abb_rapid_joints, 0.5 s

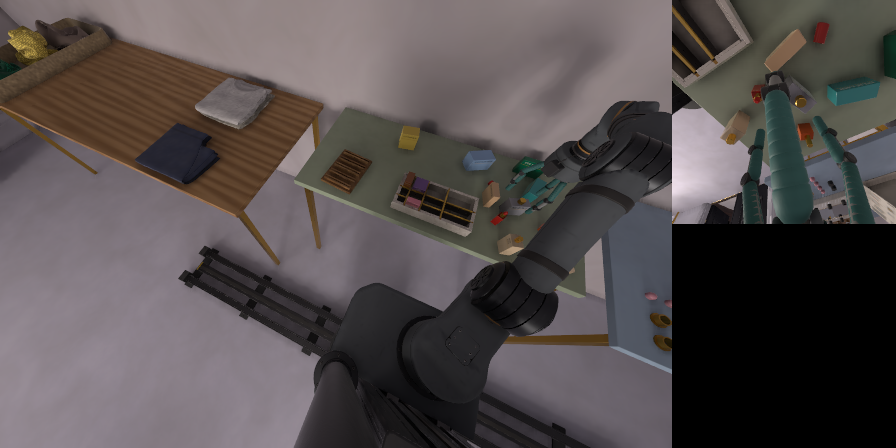R joints 25 -9 53 57 -24 84 -144, 663 -201 121, 0 0 -100, 97 23 0, 101. Torso joints 759. Base. Camera -3 196 753, 42 20 -89, 43 -90 0
MoveAbsJ [25.2,-9.0,52.9,56.8,-24.1,83.7,-143.5], vmax, fine, tool0;
g_MoveTo 100.5;
Set_torso [758.6];
Set_base [0.0,0.0,0.0];

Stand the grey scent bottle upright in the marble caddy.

MoveAbsJ [26.8,-8.1,58.1,51.8,-24.3,83.0,-153.4], vmax, fine, tool0;
